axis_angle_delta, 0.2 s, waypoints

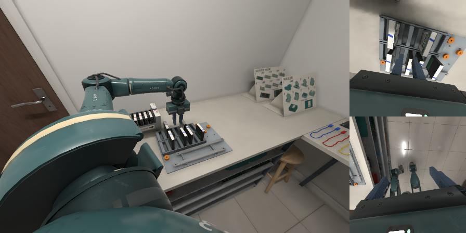R 397 -123 313, 0 0 -100, 0 -100 0, 110. L 385 462 143, 0 1 -100, 96 -27 0, 23. Base. Head 54 36. Camera 81 71 539, 48 65 -59, 81 -59 0

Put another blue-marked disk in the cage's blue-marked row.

right position: 0.0 0.0 0.0
left position: 2.5 -4.3 -1.0; rotation: -0.84 -0.53 -0.10 0.3
head: -0.1 0.0
